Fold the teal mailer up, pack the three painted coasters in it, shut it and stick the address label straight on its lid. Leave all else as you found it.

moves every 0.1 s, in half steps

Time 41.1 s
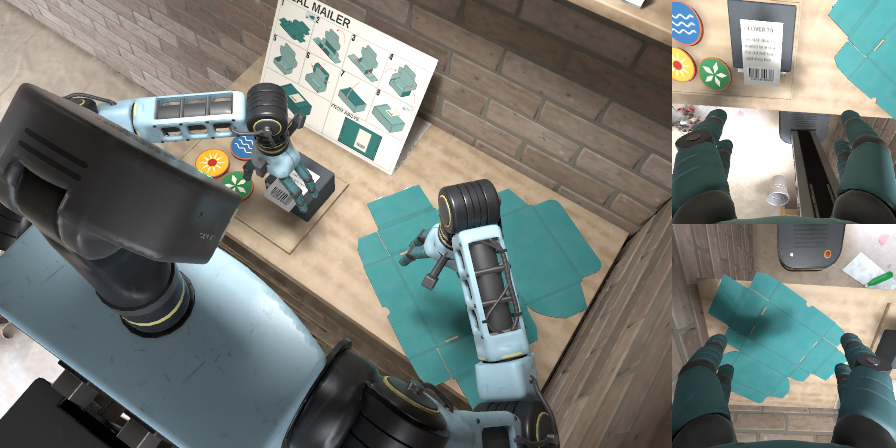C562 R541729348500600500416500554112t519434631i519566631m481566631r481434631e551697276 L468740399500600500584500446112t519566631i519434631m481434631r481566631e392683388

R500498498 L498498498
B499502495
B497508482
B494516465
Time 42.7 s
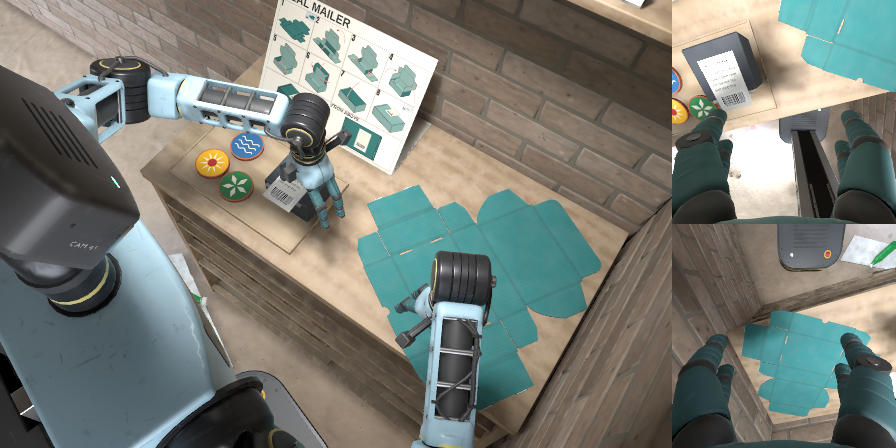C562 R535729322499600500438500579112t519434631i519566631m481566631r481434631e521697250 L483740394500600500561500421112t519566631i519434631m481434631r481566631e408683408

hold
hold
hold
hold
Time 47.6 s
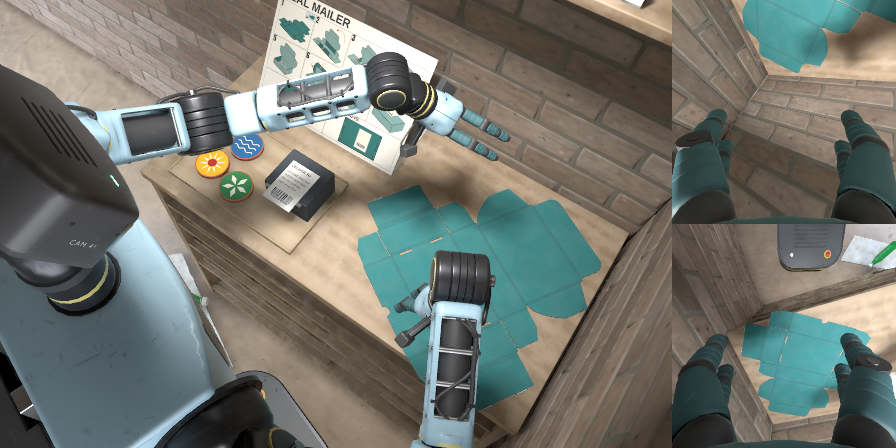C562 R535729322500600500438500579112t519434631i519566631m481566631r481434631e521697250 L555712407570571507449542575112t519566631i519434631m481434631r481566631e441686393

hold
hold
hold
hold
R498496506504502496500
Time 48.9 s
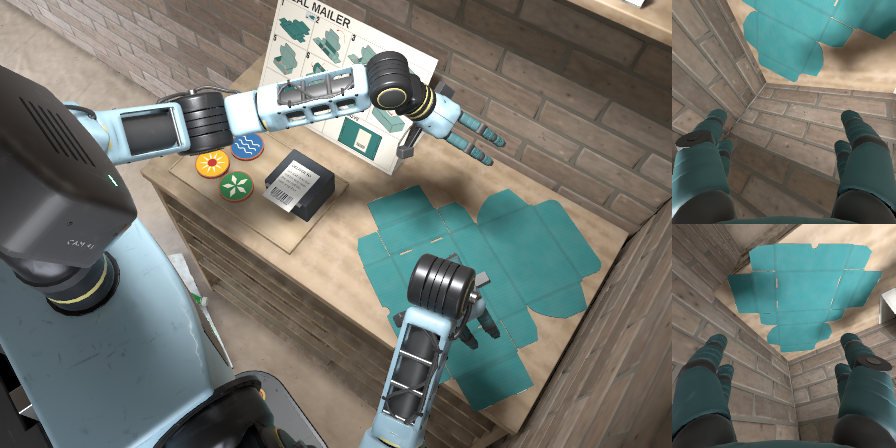C562 R545717331532591527460488591112t519434631i519566631m481566631r481434631e503708256 L554713406568573506448542574112t519566631i519434631m481434631r481566631e441685393

R504496496
hold
hold
hold
hold
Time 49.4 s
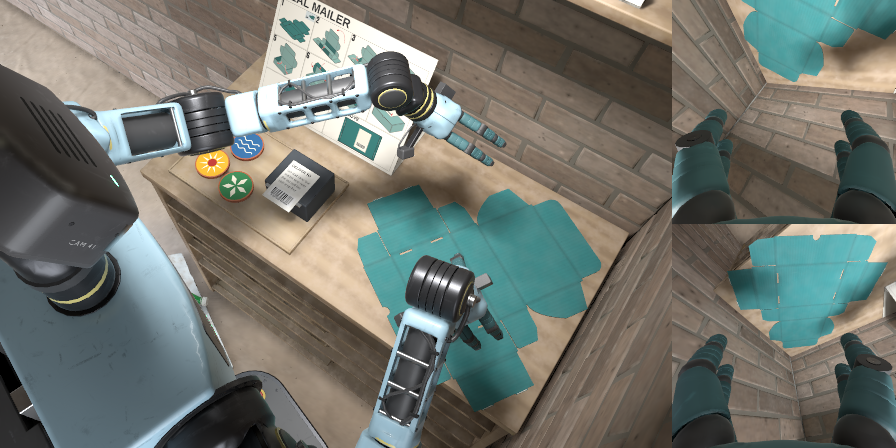C562 R546717330534590527461488591112t519434631i519566631m481566631r481434631e502708256 L554713406568573506448542574112t519566631i519434631m481434631r481566631e441685393

hold
R496498498
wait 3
R498500498 L498500498
R498506498e502508502 L498506498e504506498
R498516498e502518502 L498516498e504516498
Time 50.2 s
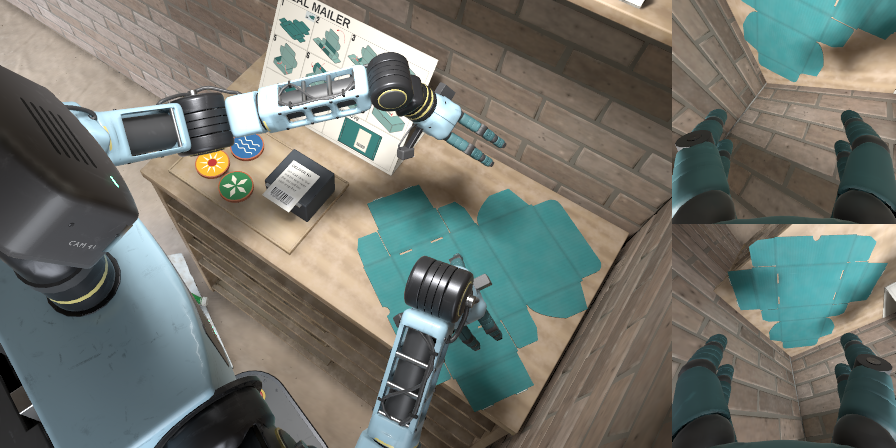C562 R546717330534590527461488591112t519434631i519566631m481566631r481434631e502709256 L554714406568573506448542574112t519566631i519434631m481434631r481566631e441685393

R498528498e502530502 L498528500e502530500
R498540498e502542502 L498540500e502540500
R498550498e500550502 L498550500e502548500
R498562498e498554498 L496560498e502554498
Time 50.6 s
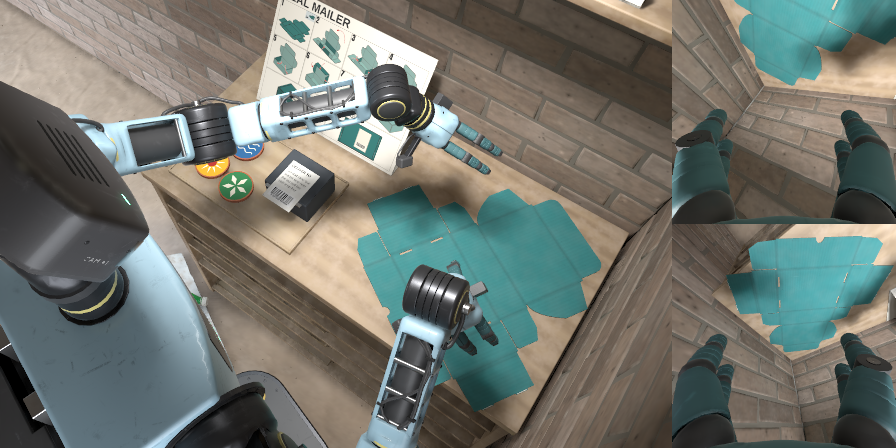C562 R546724330534590527461488591112t519434631i519566631m481566631r481434631e502715256 L554721406568573506448542574112t519566631i519434631m481434631r481566631e441692393

R498564500e498554496 L496564498e502556496
R498560500e498554498 L496560498e502554498
R498554500e500552502 L498554498e502552498
R498550498e502552502 L498548498e504550500
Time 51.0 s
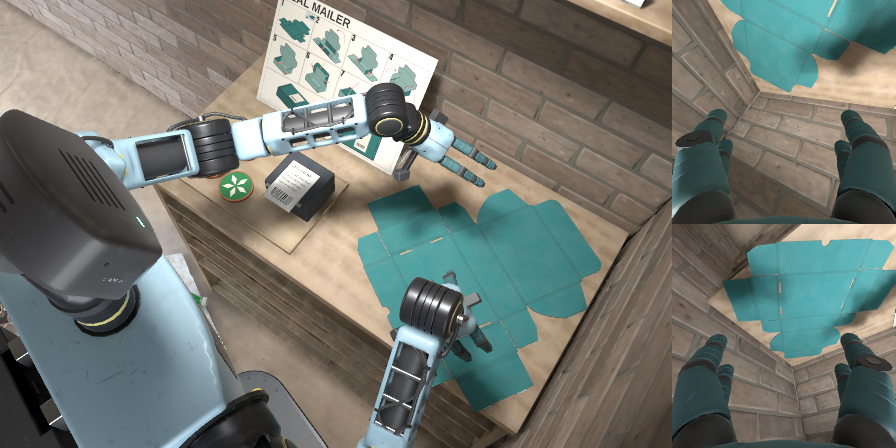C562 R546735330534590527461488591112t519434631i519566631m481566631r481434631e502724255 L554731406568573506448542574112t519566631i519434631m481434631r481566631e441701392

R498550498e502552502 L498550500e504550500
R498552498e502552502 L498552500e504552500
R498552498e502554504 L498552500e502552500
R498554500e502554502 L498552498e502554500
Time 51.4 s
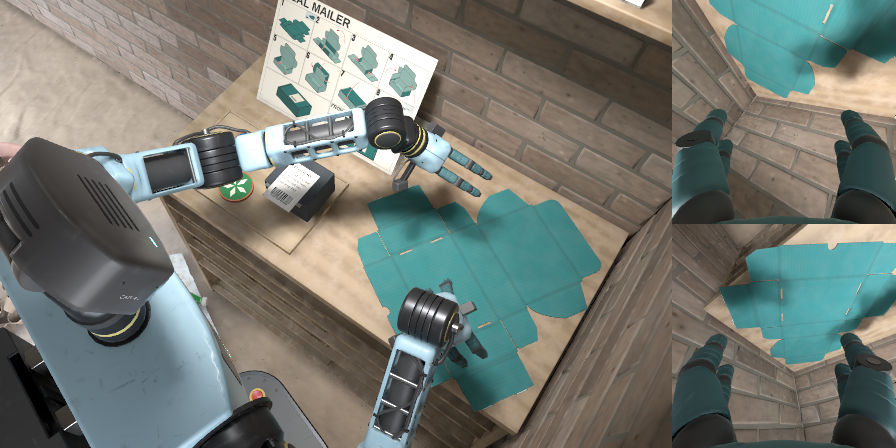C562 R546743330534590527461488591112t519434631i519566631m481566631r481434631e502733255 L554740406568573506448542574112t519566631i519434631m481434631r481566631e441710392

R498554500e502554502 L498554498e502554500
R498552500e502554502 L498552498e502554498
R498552498e500554502 L498554498e502554498
R498550498e500554504 L498550498e502552500
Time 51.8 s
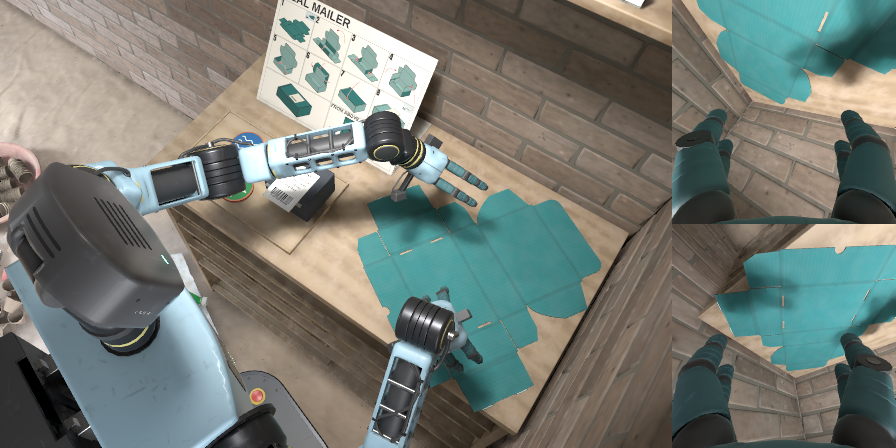C562 R546752330534590527461488591112t519434631i519566631m481566631r481434631e502742255 L554749406568573506448542574112t519566631i519434631m481434631r481566631e441719392

R498552498e500554502 L498552500e502552500
R498552498e502554502 L496550500e502552500
R498552500e502554502 L496552500e502552500
R498554500e502554502 L498554498e502554500
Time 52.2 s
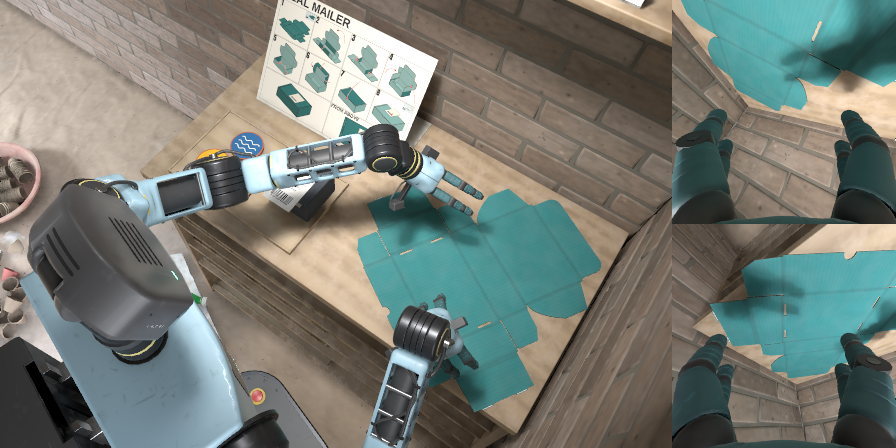C562 R546761330534590527461488591112t519434631i519566631m481566631r481434631e502751255 L554758406568573506448542574112t519566631i519434631m481434631r481566631e441728392

R498554500e502554502 L498554498e502554498
R498554498e502554502 L498552498e504554498
R498554498e500554502 L498552498e502554498
R498552498e500554502 L498552500e502552500
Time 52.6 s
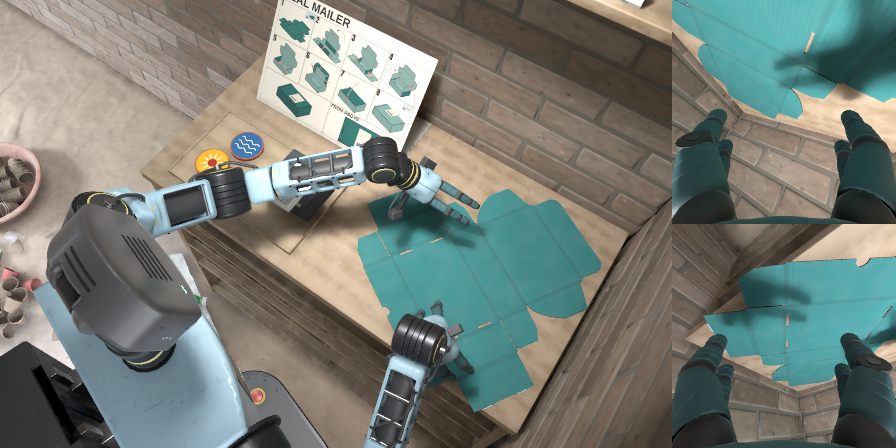C562 R546771330534590527461488591112t519434631i519566631m481566631r481434631e502760255 L554767406568573506448542574112t519566631i519434631m481434631r481566631e441737392

R498548500e502552504 L498548500e502550500
R498542500e504550506 L498542500e504548502
R498532500e506544508 L498532498e504542502
R498520498e504530506 L498520498e504528502
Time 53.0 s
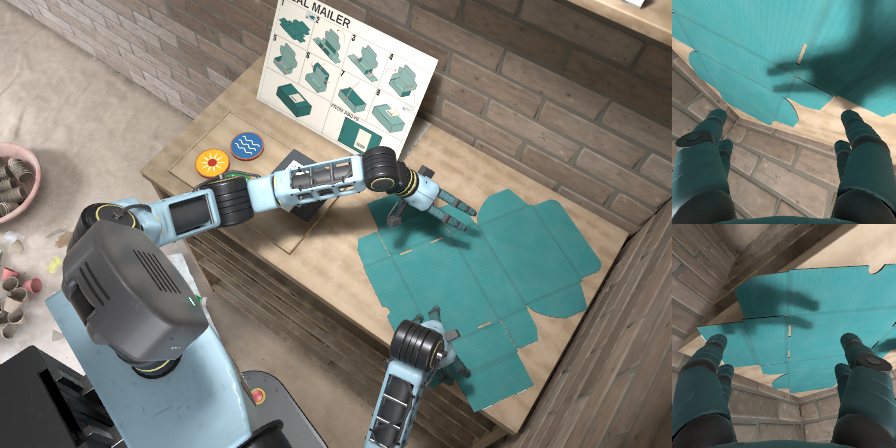C562 R546777330535590527461488591112t519434631i519566631m481566631r481434631e502769256 L554774406568573506448542574112t519566631i519434631m481434631r481566631e441745392

hold
hold
hold
R498504500 L502504506t500497500i500503500m500503500r500497500
R498508500 L508508512t500495502i500508503m500508503r500492503
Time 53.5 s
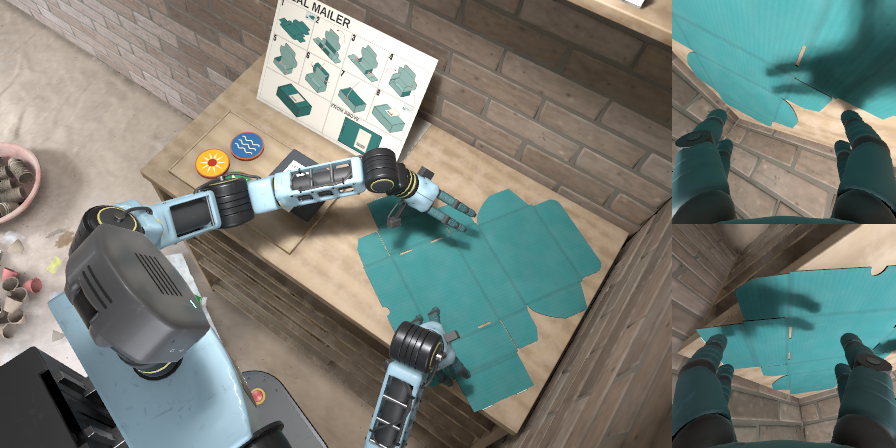C562 R546778330534590527461488591112t519434631i519566631m481566631r481434631e502771256 L554775406568573506448542574112t519565631i519434631m481434631r481565631e442747393

R498510500 L513508518t500496500i500504500m500504500r500496500
R498510498 L513508520t500494502i500509503m500509503r500491503
R500510498 L513508520t500486503i500522504m500522504r500478504
R500510498 L513508518t500498499i500501499m500501499r500499499
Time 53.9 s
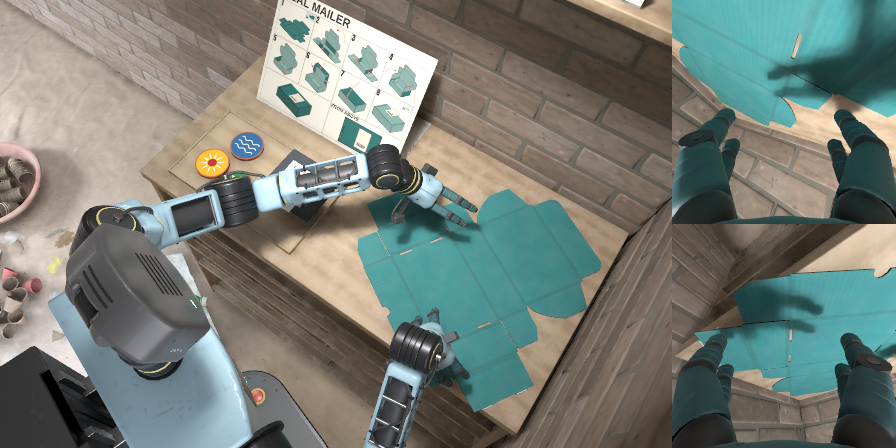C562 R546780330534590527461488591112t519434631i519566631m481566631r481434631e502771255 L556776409568573505448542574096t519557633i519445634m481445634r481555634e444745392

R500510498 L513510518
R498510498 L513508518t500504497i500492496m500492496r500508496
R498510498 L513510518t500499499i500498498m500498498r500502498
R498510498 L513508520500500500500t500496500i500502499m500502499
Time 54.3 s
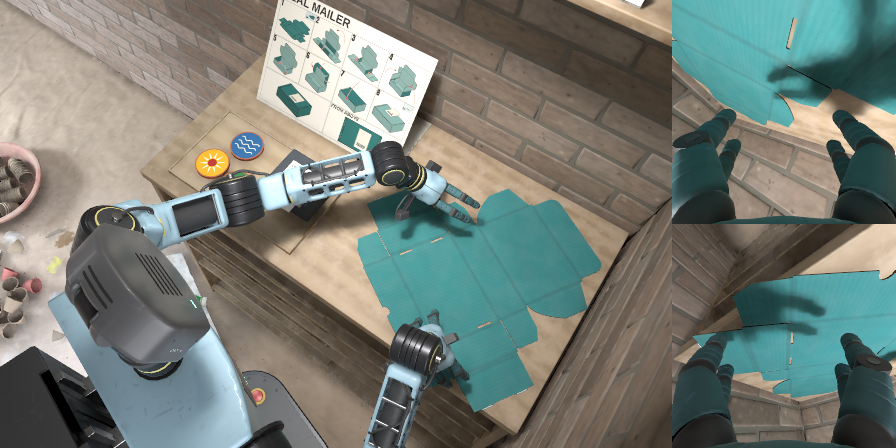C562 R546782330534590527461488591112t519434631i519566631m481566631r481434631e501771255 L559778412568573505448542574098t519557631i519443632m481443632r481557632e447743391

R498510498 L513508520t500495500i500503499m500503499r500497499
R498510498 L513508520t500496500i500504500m500504500r500497500
R498508498 L513508520t500496500i500504500m500504500r500496500
R498508500 L511508518t500496500i500505500m500505500r500496500
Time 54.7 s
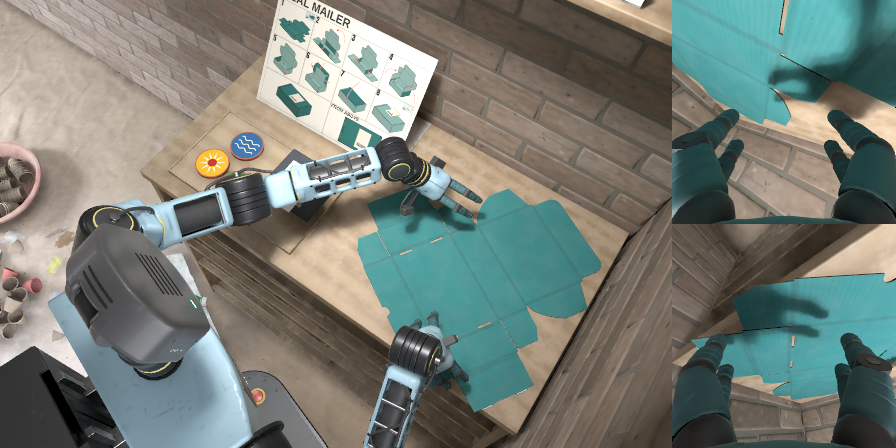C562 R546784330534590527461488591112t519434631i519566631m481566631r481434631e500771254 L562780416568574505448542574089t519552631i519447631m481447631r481554631e451739390

R498506500 L506504512r500496500
Li500504500m500504500r500496500
Lt500494500i500509501m500509501r500491501
L498498498t500489500i500517500m500517500r500483500
